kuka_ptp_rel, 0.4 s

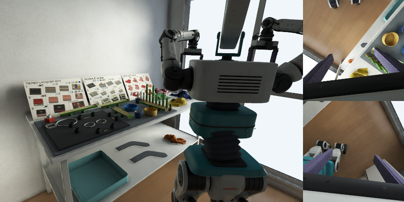R joints 6 133 26 107 -38 102 -149, 299 -324 1225, 0 0 -100, 0 -100 0, 128. L joints 130 5 -113 57 -48 98 -133, 506 48 1180, 0 0 -100, 0 100 0, 128. Torso joints 365. Base. Camera -659 356 1285, 96 -2 -28, -1 -100 3

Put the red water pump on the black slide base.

R: PTP_REL {A1 -1.03, A2 0.42, A3 0.16, A4 -0.51, A5 -0.04, A6 -0.41, A7 -0.25}
L: PTP_REL {A1 -0.62, A2 -0.41, A3 -0.17, A4 -1.27, A5 -0.17, A6 0.30, A7 -0.75}
SET_base({forward 13.4, left -0.1, turn_left 0.48})
